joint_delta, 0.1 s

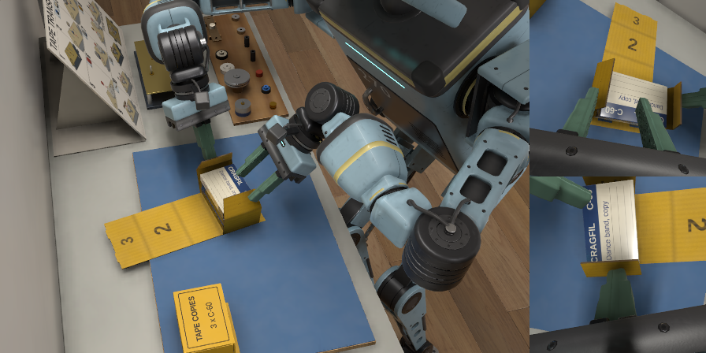R joints 114 37 -72 108 -84 84 -20, 489 -86 95, 0 38 -93, 100 -1 0, 0. L joints 116 29 -81 132 -131 89 93, 475 33 107, 63 -26 -73, -17 -97 19, 46. Torso joints 355. Base. Camera 969 807 1046, -40 -58 -71, -83 56 0

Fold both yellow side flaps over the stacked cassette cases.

R501504498503499504503500 L504503506500509501496499
